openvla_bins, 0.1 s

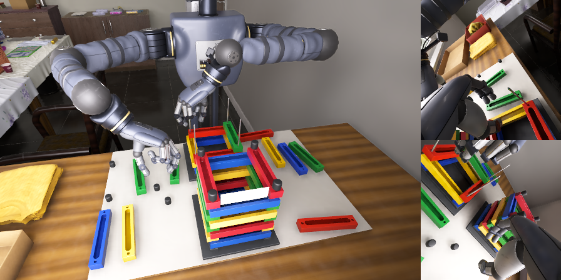R -130 72 586, 9 94 34, 97 -16 20, 41, tips 15 18 124, 24 74 125, 7 75 125, -10 40 66, -21 39 59. L -54 -64 728, 1 79 61, 95 -19 24, 36, tips 15 -21 124, 24 -72 126, 6 -72 125, -10 -40 66, -22 -39 60. Base. Camera 564, 0 -79 -61

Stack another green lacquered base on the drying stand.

118 144 125 124 127 127 109 128 128 128 128 128 128 128 128 128 128 128 128 128 128 128 116 139 132 128 135 133 96 128 128 128 128 128 128 128 128 128 128 128 128 128 128 128 128 128 128
